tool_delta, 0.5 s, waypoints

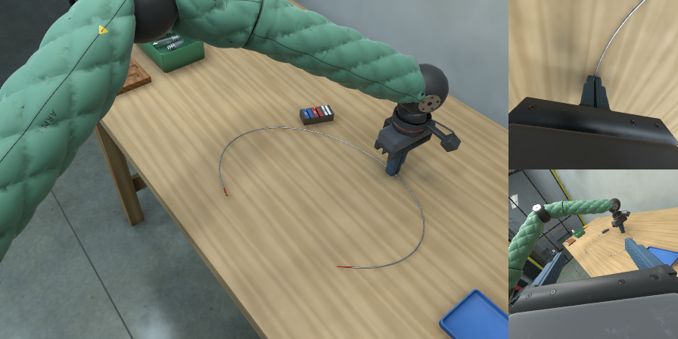R 212 408 63, -11 7 99, 96 27 9, 110. L 299 679 622, 0 100 0, -84 0 -54, 2. Camera 692, 0 74 67, 100 0 0

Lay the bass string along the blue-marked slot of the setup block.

R500500501 L470509450500500501498
